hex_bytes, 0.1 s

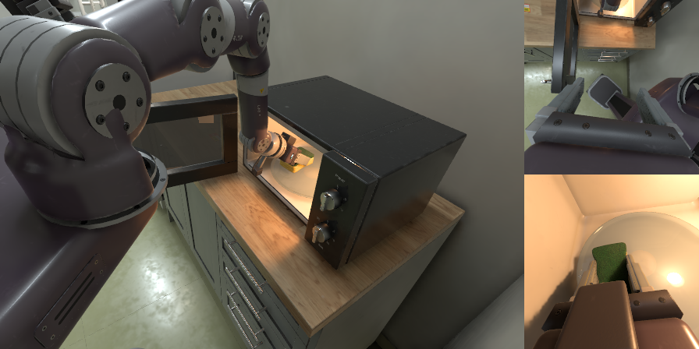R 139 476 725, 62 58 54, 66 0 -75, 51. L -283 143 485, 43 90 0, 36 -17 -92, 94. Camera 544, 3 61 79, 100 -5 0

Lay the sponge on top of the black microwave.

7EC81C7E27E3808819785800800800800800800000
